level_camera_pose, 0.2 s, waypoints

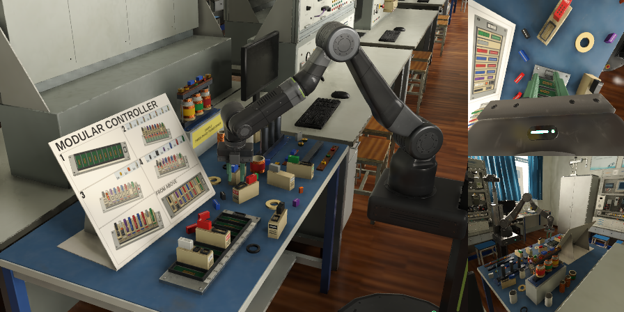R 0 746 1492, 1 99 15, 100 0 -7, 29. Base. Camera 886, 0 41 91, 100 1 0
R500687623501599515600500493029 B500500500

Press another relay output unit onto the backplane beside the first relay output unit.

R512693652501600500572500430029
